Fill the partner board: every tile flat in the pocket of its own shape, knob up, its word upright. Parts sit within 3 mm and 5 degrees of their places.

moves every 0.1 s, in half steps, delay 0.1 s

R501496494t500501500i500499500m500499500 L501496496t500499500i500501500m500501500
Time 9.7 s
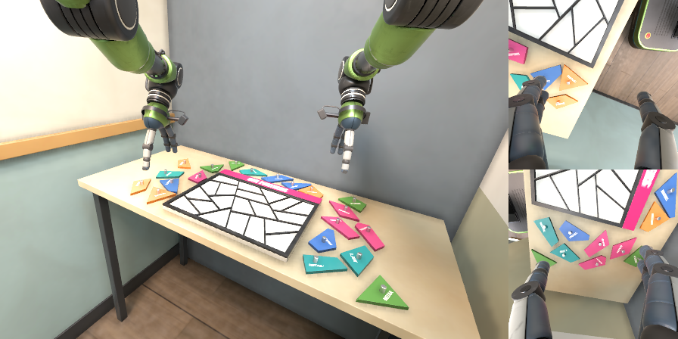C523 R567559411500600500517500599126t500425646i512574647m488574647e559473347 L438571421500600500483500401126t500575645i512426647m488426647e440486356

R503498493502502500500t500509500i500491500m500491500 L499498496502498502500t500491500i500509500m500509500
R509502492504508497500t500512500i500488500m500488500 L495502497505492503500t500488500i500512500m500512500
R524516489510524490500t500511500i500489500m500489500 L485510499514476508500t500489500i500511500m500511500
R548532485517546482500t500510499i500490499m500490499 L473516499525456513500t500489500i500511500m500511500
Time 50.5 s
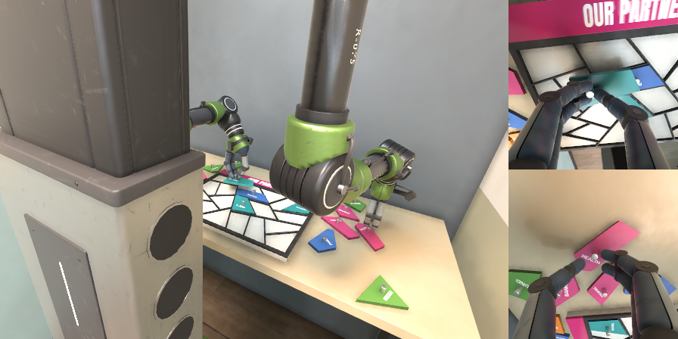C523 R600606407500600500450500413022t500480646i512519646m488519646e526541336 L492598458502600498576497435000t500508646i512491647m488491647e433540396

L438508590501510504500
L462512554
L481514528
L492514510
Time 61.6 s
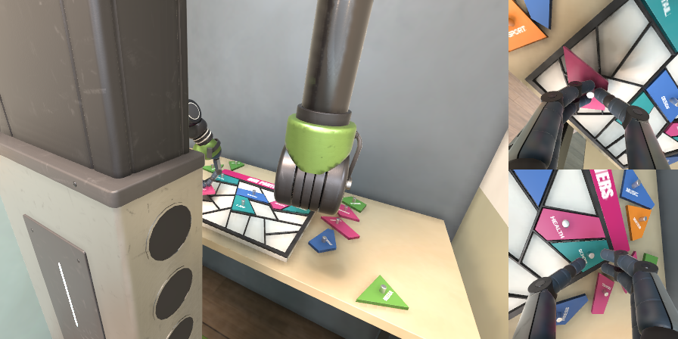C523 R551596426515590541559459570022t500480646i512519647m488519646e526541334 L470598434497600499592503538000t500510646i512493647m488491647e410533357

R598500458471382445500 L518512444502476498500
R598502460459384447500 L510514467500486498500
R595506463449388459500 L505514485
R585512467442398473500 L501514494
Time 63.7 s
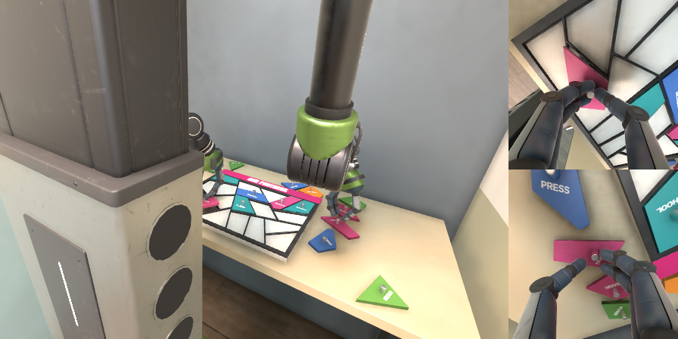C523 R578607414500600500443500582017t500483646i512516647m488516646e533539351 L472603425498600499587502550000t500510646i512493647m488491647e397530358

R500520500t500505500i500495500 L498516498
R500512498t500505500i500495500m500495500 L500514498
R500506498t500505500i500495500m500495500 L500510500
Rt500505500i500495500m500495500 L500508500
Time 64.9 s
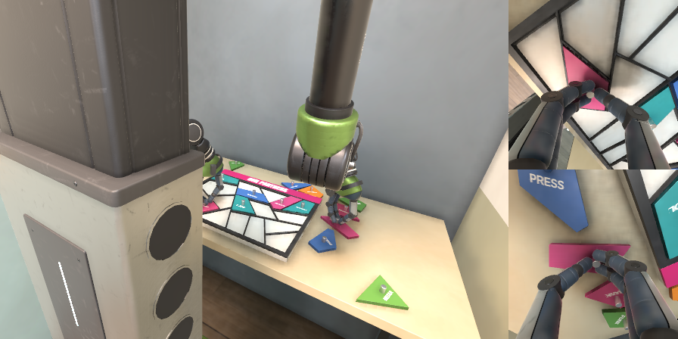C523 R578611414500600500443500582000t500491645i512508647m488509647e533539352 L472607425498600498587503549000t500509645i512493647m488491647e398530358

R500464498
R500456498
R500464498
L498500498
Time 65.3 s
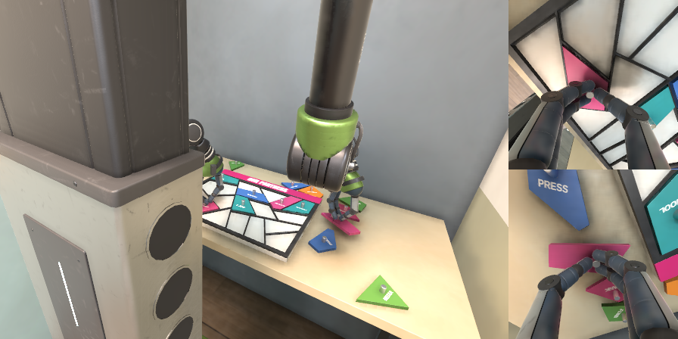C523 R578607414500600500443500582000t500491646i512508647m488509647e533539351 L472607425498600498587503549000t500509645i512493647m488491647e398530359

hold
hold
hold
R498486498 Lt500499499i500501499m500502499
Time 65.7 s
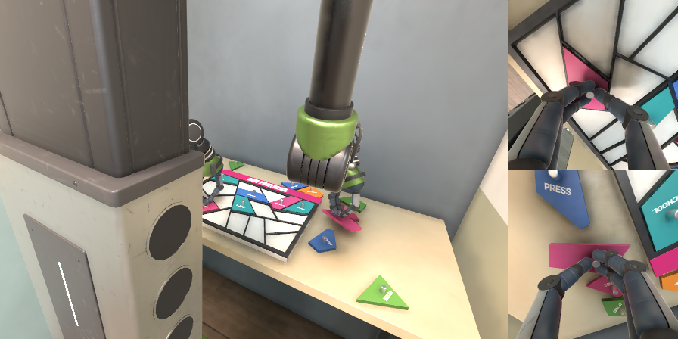C523 R578604414500600500443500582000t500491646i512508647m488509647e533539351 L472607425498600498587503549000t500509645i512494647m488491647e398530358

R493476497500496500500 Lt500504500i500496500m500497500
R480464494500482500500 L500498498t500509500i500490500m500493500
R463462489500464500500 L500494498t500510500i500488500m500491499
R439470481502440500500 L500482498t500510500i500489500m500492499
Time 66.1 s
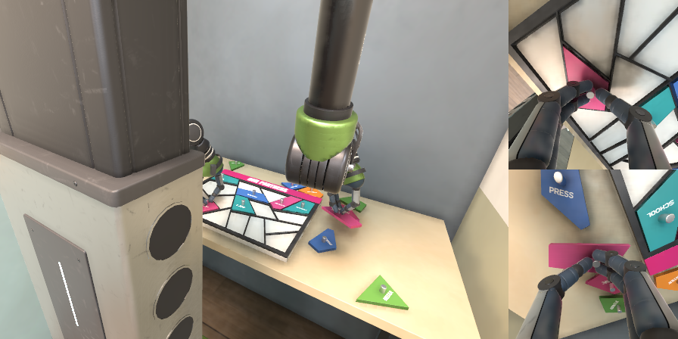C523 R577601414500600500439500579000t500491646i512508647m488509647e532539350 L472607425498600498587503549009t500514645i512489646m488487647e398530358

R418482475502420500500 L498470500t500505500i500494500m500495500
R404492470502404500500 L498460513500496500500t500501500i500498500m500498500
R398498467502394500500 L496458529500490500500
R396500467502390500500 L494466564502482500500
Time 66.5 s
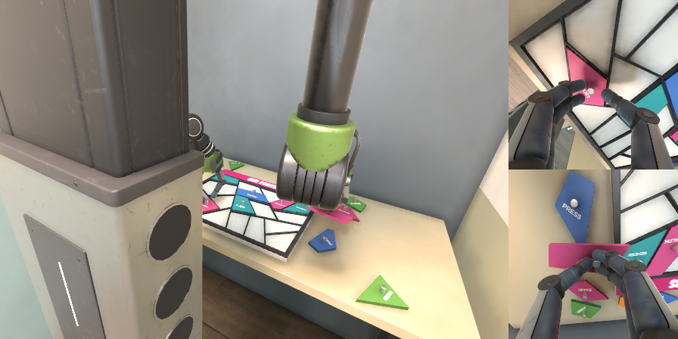C523 R564598410500600501411500546000t500491645i512507647m488509647e526541337 L472603425498600498587503550022t500520645i512481646m488481646e398530358

R396500467502388500500 L491478598502474500500
R396500469502384500500 L488488629502470500500
R396500469502382502500 L486494647502470500500
R394500470500380502500 L486498656502474500500
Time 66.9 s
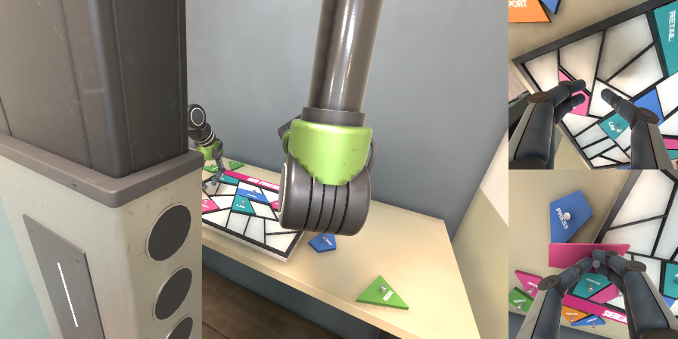C523 R547598405500600501401500484000t500491645i512507647m488509647e525539318 L471599441499600498579502561021t500520645i512481646m488481646e408533359

R394500468501378504500 L484498658502476500500
R394500468501376504500 L484498658502482500500
R394500468501374504500 L482498658502484502500
R396500469501374504500 L484498658502488502500
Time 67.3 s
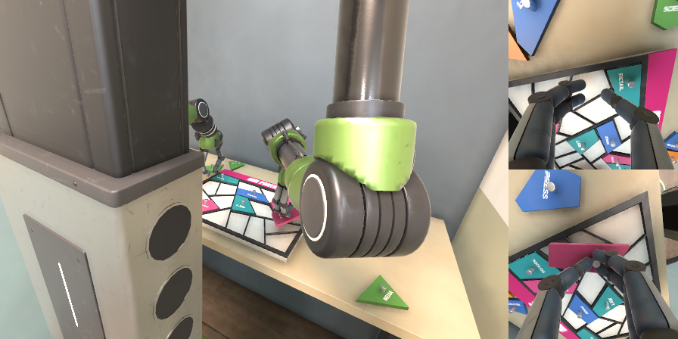C523 R531598400499600500433499426000t500491645i512507647m488509647e530535303 L469599467500600498571501571021t500520645i512481646m488481646e422539373

R401502472501378504500 L484498656504490501500
R416506478501396504500 L483498654504494499500
R435510482501420504500 L484500646504496499500
R459514488501450504500 L485506623
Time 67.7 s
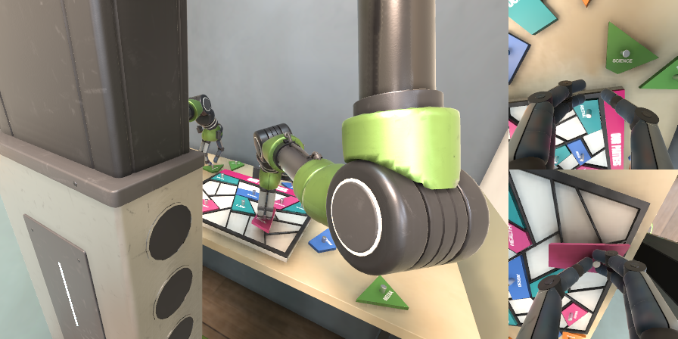C523 R516598396499600499492499400000t500491645i512507647m488509647e536531297 L466599492500600499567501574021t500520645i512481646m488481646e430540393

R478516492 L490512594
R491514496 L493518556
R495512497 L497522527
R498508498 L500522508
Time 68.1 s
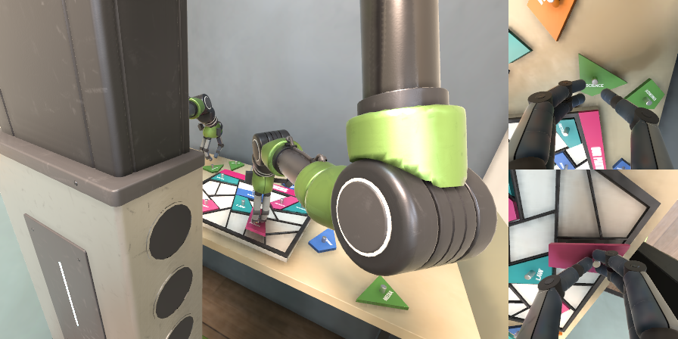C523 R512601395498600498508499400000t500491645i512507647m488509647e537531296 L464602507499600500566501575021t500520645i512481646m488481646e434538409

R500506498 L500520500
R500504498 L500514498
L500510498
hold
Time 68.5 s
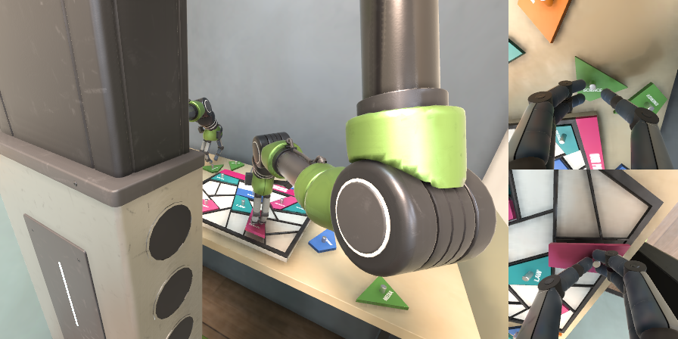C523 R512602395498600499508499400000t500491645i512507647m488509647e537531296 L464605508499600500566500575021t500520645i512481646m488481646e434538411

hold
hold
hold
R500506498500498502500 L500510498t500496500i500505500m500504500
R500512498498496502500 L500524500500500498500
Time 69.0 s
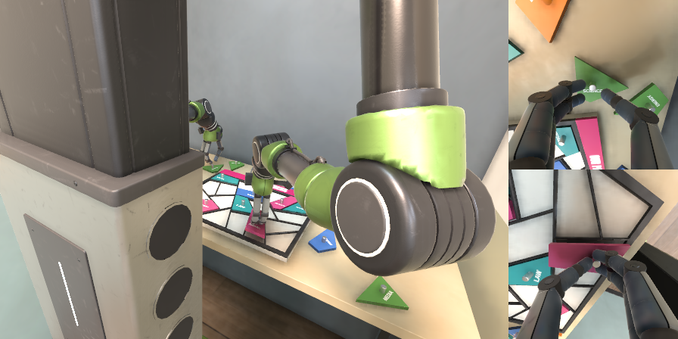C523 R512602395498600499508499400000t500491645i512507647m488509647e537531296 L464605508499600500566500575021t500520645i512481646m488481646e434538411

R500516498 L500532500t500496500m500504500
R498516498 L500530500t500496500i500505500m500504500
R498516498500498500500 L500520500t500496500i500505500m500504500
R498514498 L500512498t500496500i500505500m500504500
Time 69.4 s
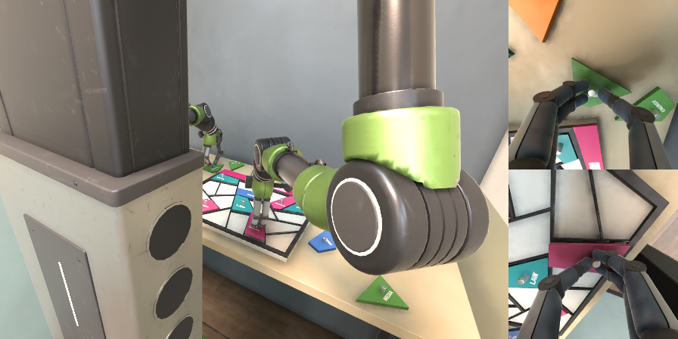C523 R512605395497600498509498400000t500491645i512507647m488509647e536531296 L464610508500600500566500575011t500515645i512487647m488486646e434537412

R500510498 Lt500496500i500505500m500504500
R500508500 Lt500496500i500505500m500504500
R498506498 Lt500496500i500505500m500504500
Lt500499500i500501500m500501500
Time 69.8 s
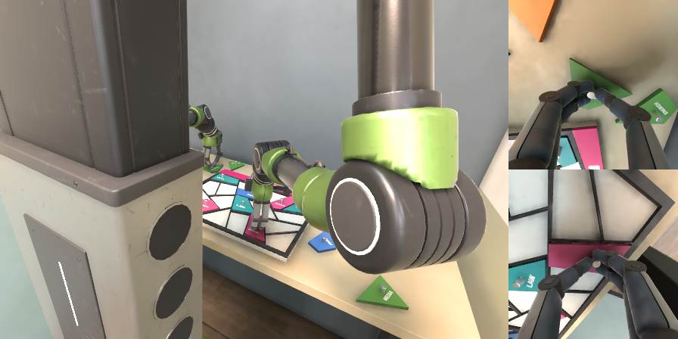C523 R512607395497600498510498401000t500491645i512507647m488509647e536532297 L464611508500600500566500575003t500511645i512492647m488490647e434537412

R497504496 L500500498t500498499i500501499m500501499
R501502496 Li500500499
Lt500496499i500502499m500504499
R504502497 L500498498
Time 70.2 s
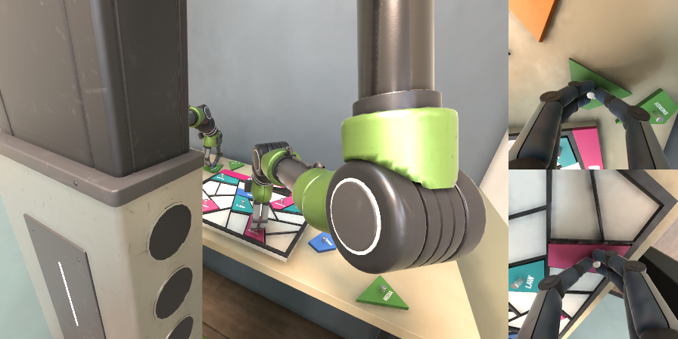C523 R511607395497600498510498401000t500491645i512507647m488509647e536532297 L464611508500600500566500575002t500510645i512493646m488490646e434537412

L500490498
R500502498 L500478498
L500464498
L500456498
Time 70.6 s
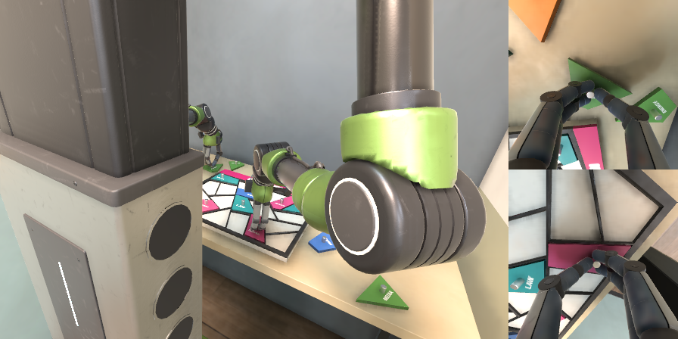C523 R512607395497600498510498401000t500492645i512507647m488509647e536532297 L464610508500600500566500575001t500509646i512493646m488490647e434537412

L500464498
L500476498
hold
hold
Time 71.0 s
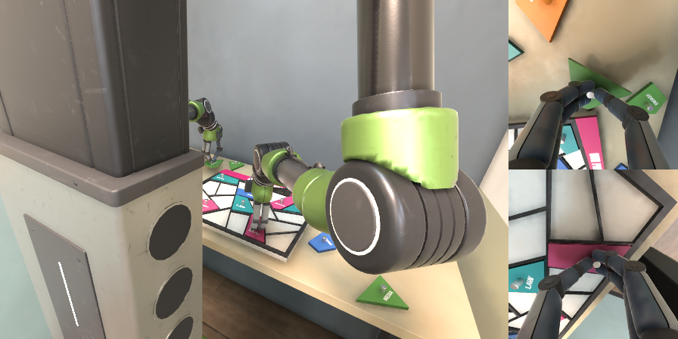C523 R512607395497600498510498401000t500492645i512507647m488509647e536532297 L464605508500600500566500575001t500509646i512493646m488490647e434538411

hold
Rm500497499 L500488498
R500500498t500500499i500501499m500500499 L498476492500502500500
R500498498t500494500i500507500m500505499 L499464476500514500500
R500494498t500489500i500511500m500508499 L497460452500526500500
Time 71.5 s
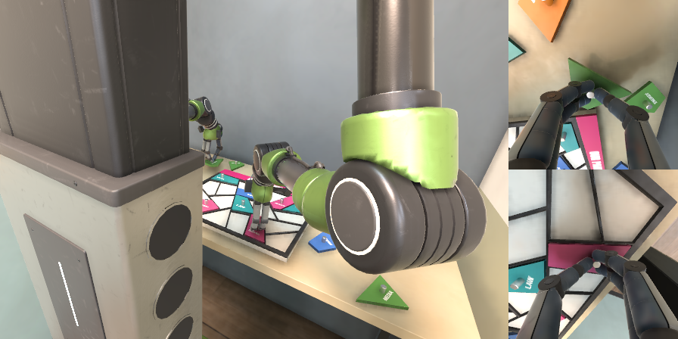C523 R512607395497600498510498401000t500491645i512507647m488510647e536532297 L464603507500600500567500575001t500509646i512493646m488490647e434538410

R500482498t500489500i500511500m500509500 L496470419500546500500
R500470498500502500500t500493500i500508500 L495482391500562498500
R510460500500512500500i500504500m500503500 L493492371498574498500
R525458501500526500500i500501500 L494496363498580498500
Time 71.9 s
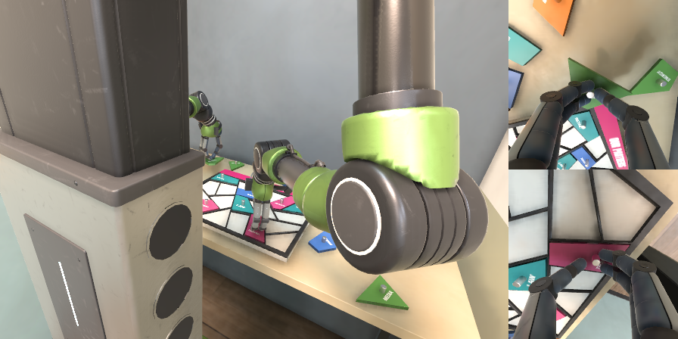C523 R512605395497600498510498401020t500481645i512518646m488518646e536531296 L464598497500600500580500559001t500509646i512493646m488490647e432540402

R556466503502556500500 L493498359498584498500
R585478506502586498500 L495500358498586498500
R611490505501614496500 L495500358498588498500
R629496501499630496500 L495500358496590499500
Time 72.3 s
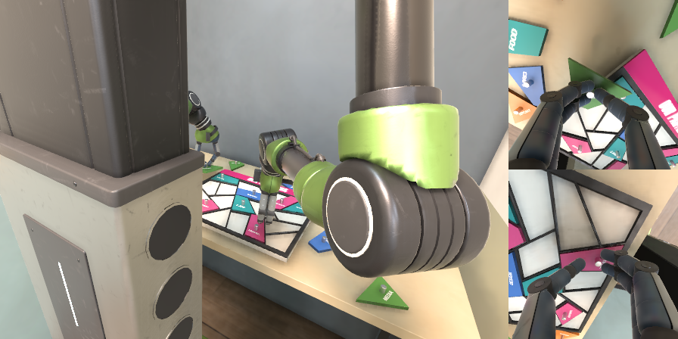C523 R519600395496600499485498401022t500480645i512519646m488519646e534531295 L463598475500600500598500518001t500509646i512493646m488490647e429541387

R637498494499638494500 L493500361496590499500
R640498487499640494500 L495502369496588501500
R637500479499636494500 L495506389496576501500
R628502475497628494500 L496510415496560501500
